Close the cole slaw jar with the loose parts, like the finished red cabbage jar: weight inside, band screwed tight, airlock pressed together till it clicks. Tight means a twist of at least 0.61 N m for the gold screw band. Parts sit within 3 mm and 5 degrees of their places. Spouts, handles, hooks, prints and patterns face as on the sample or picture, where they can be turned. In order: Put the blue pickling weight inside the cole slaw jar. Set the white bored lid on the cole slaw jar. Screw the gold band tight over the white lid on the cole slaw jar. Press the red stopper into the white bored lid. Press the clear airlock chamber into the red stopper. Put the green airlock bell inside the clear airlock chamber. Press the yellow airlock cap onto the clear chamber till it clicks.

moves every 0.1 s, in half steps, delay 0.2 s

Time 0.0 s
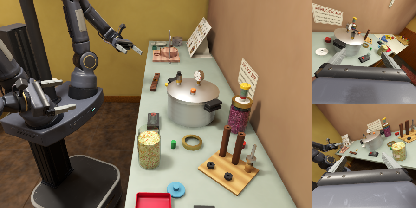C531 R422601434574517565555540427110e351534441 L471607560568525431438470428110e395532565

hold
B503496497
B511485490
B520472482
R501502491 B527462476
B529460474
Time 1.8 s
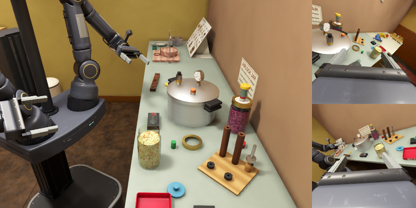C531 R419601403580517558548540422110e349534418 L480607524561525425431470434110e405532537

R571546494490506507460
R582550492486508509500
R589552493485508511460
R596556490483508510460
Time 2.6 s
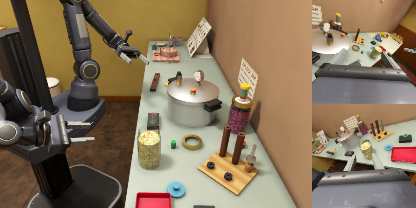C531 R450620400581535547537531412049e357539399 L480607524561525425431470434110e405532537

R596554490483508510500
R594554489483508510500
R593556491483508513500
R591556489485508511500
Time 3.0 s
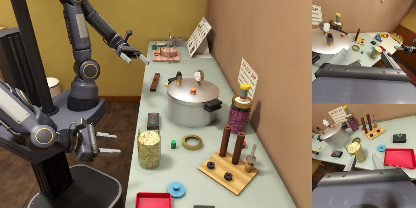C531 R471632398580546538530523407049e370546388 L480607524561526425431470434110e405532537

R591558489485508511500
R591562489485508511500
R587562492483506510500
R581562490483506510500
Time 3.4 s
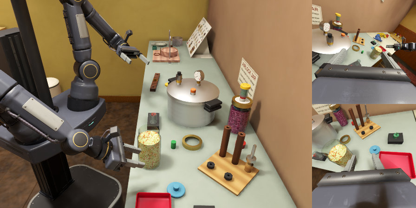C531 R491645396577557528524515404049e388554382 L480607524561526425431470434110e405532537

R576560491485506511500
R567556492486506509500
R555550493489506509500
R543546492490504507500
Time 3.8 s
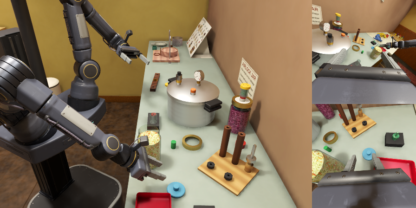C531 R508658394573566519520506402049e407563384 L480607524561526425431470434110e405532537

R534536495492504504500
R525528496495504504500
R512516497
hold
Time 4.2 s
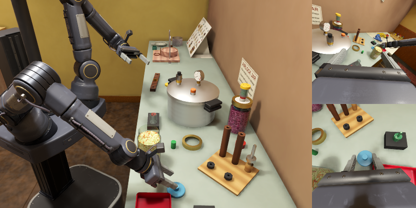C531 R517667393570570512516501401049e420569391 L480607524561526425431470434110e405532537

R498498499498500499500
hold
hold
hold
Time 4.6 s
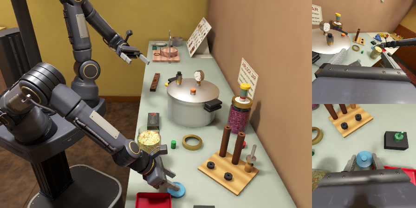C531 R518669393570571511516500401049e423571393 L480607524561525425431470434110e405532537

hold
R496498499
R496496499
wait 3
R506514502
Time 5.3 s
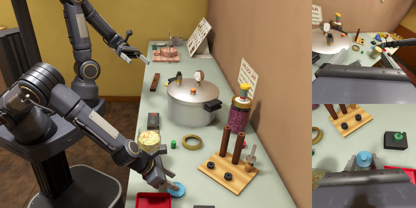C531 R518669392570571511516500401049e423571393 L480607524561525425431470434110e405532537

R514530505
R515534506
R512526504
R506512502
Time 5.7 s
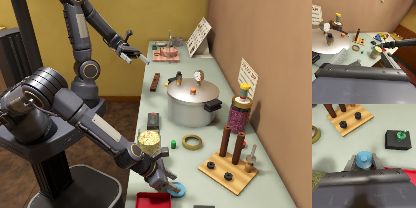C531 R520673393570571511516500401049e424574392 L480607524561526425431470434110e405532537

hold
R499498502
R499498502500500500460
R497498500500500500460
R497498500500500500460
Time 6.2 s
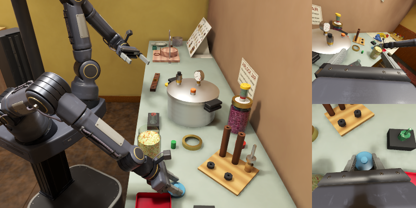C531 R521675393570571511516500401049e426577391 L480607524561525425431470434110e405532537

hold
hold
R500498500500500500461
hold
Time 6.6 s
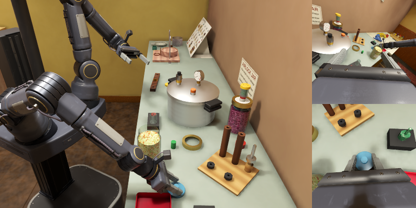C531 R521675393570571511516500401039e426577392 L480607524561525425431470434110e405532537

hold
hold
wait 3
R497472500
R497442500
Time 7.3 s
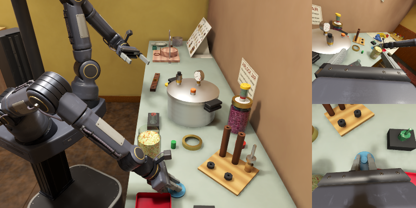C531 R521675393570571511516500401020e427577392 L480607524561525425431470434110e405532537

R496414505
R493406510
R488398513
R483396520
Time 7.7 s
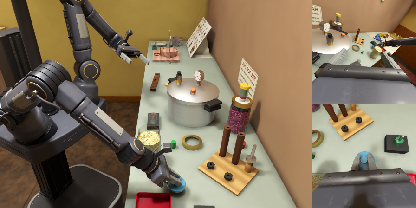C531 R521665394570571511516500401020e425569399 L480607524561525425431470434110e405532537

R478396531
R472404539
R465410549
R459420557
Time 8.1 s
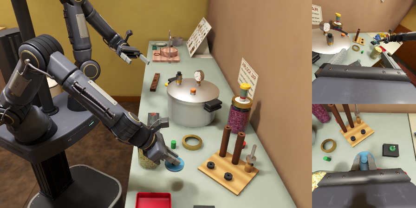C531 R518644398570571511516500401020e418554411 L480607524561525425431470434110e405532537

R452434569
R448450576
R446474575
R450492570
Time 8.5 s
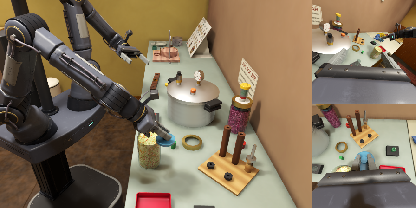C531 R510627410570571511516500401020e406542422 L480607524561525425431470434110e405532537

R459512557
R467524545
R477530532
R483526520
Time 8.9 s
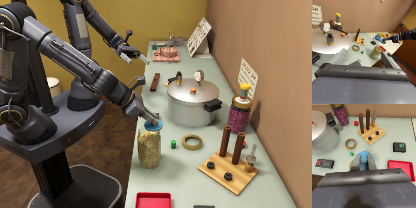C531 R500624425570571511516500401020e396537428 L480607524561525425431470434110e405532537

R490514510
R495504504
hold
hold
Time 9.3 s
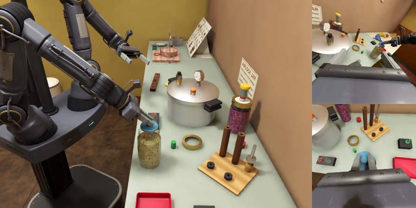C531 R496630430570571511516500401020e396537426 L480607524561525425431470434110e405532537

R496520499
R496540499
R497546498
R497540498
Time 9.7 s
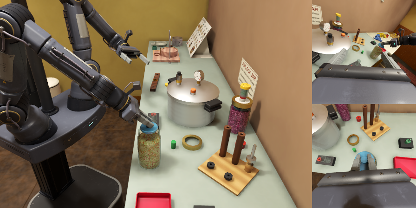C531 R496633430570571511516500401020e397538424 L480607524561525425431470434110e405532537

R496534499
R497524500
hold
R497502500
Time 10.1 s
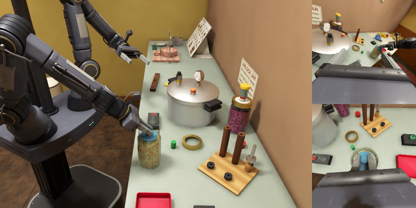C531 R496641430570571511516500401020e402543410 L480607524561526425431470434110e405532537

hold
hold
R499500502500500500510
R499500502500500500507
hold
